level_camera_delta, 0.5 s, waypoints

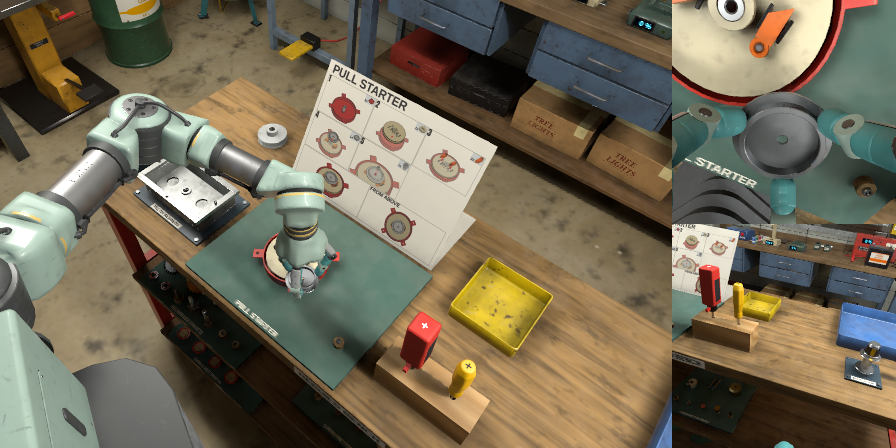R 141 638 -132, 42 12 90, 82 38 -43, 142, tips 0 -82 147, 71 41 147, -71 41 147. L -39 869 559, 0 100 -1, 94 0 35, 52, tips 0 32 147, 30 -18 147, -30 -18 146. Base. Camera 950, 2 78 62, 100 -3 0

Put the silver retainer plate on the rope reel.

R500500500 L481507582501500500485t500493498i490505497m510506497 B500500500
